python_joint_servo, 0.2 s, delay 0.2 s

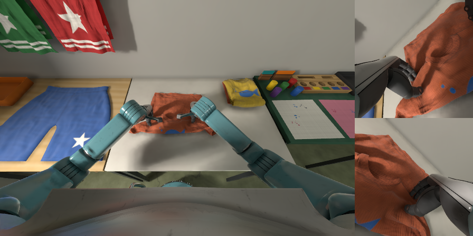R joints 32 13 -45 102 2 -88 50, 488 -83 806, -6 1 -100, 100 -7 -6, 29, tips 16 24 124, 21 68 125, 4 68 125. L joints 27 23 -41 110 7 -87 48, 470 143 806, -7 0 -100, -99 -7 7, 29, tips 16 -24 124, 21 -70 125, 4 -68 125. Torso joints 304. Base. Head 0 57. Camera 139 0 1346, 54 0 -84, 0 -100 0
right.servo_j([0.560, 0.235, -0.786, 1.777, 0.030, -1.529, 0.867])
right.gripper.move(0.029)
right.move_thumb(0.016, 0.024, 0.124)
right.move_index(0.021, 0.068, 0.125)
right.move_middle(0.004, 0.068, 0.125)
left.servo_j([0.479, 0.403, -0.712, 1.924, 0.118, -1.519, 0.838])
left.gripper.move(0.029)
left.move_thumb(0.016, -0.024, 0.124)
left.move_index(0.021, -0.070, 0.125)
left.move_middle(0.004, -0.068, 0.125)
torso.move(0.304)
base.move(0.000, 0.000, 0.000)
head.move(0.000, 1.000)

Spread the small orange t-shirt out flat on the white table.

right.servo_j([0.550, 0.237, -0.791, 1.794, 0.023, -1.539, 0.873])
right.gripper.move(0.016)
right.move_thumb(0.015, 0.030, 0.124)
right.move_index(0.021, 0.060, 0.125)
right.move_middle(0.004, 0.060, 0.125)
left.servo_j([0.468, 0.408, -0.713, 1.940, 0.112, -1.524, 0.842])
left.gripper.move(0.019)
left.move_thumb(0.015, -0.029, 0.124)
left.move_index(0.021, -0.064, 0.125)
left.move_middle(0.004, -0.060, 0.125)
head.move(-0.003, 1.000)
